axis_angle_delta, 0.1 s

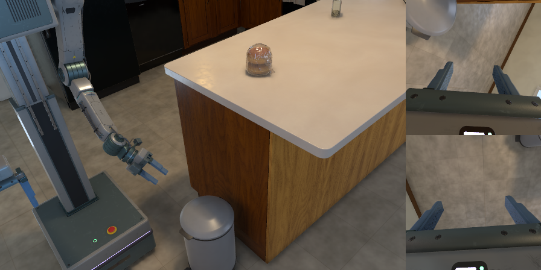R 725 -240 1084, 0 0 -100, 0 100 0, 110. L 467 230 695, 63 42 -65, 53 37 76, 70. Camera 1357 -173 1590, -65 46 -60, 63 77 -9

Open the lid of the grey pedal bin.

right position: 0.0 0.0 0.0
left position: -0.5 -0.2 -0.5; rotation: 0.51 -0.05 -0.86 1.5
